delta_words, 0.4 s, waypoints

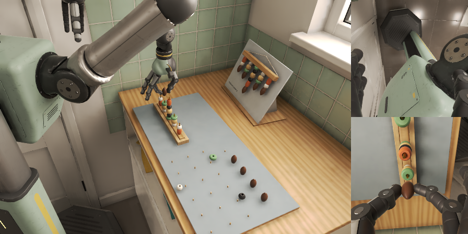R -41 585 898, -2 100 -1, -92 -3 -40, 15, tips 0 -20 145, 23 78 145, 0 13 146, -23 82 144. L -309 317 817, -7 98 -21, 38 -16 -91, 126, tips 0 76 145, 23 -74 147, 0 -74 147, -23 -74 147. Camera 728, 1 63 78, 100 -1 0

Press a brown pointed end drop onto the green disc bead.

R left 1 down 18 near 1 tipaway 2 tipright 3 close 15t500508497i500500500m500489495r500500500 L right 1 away 1 tipaway 0
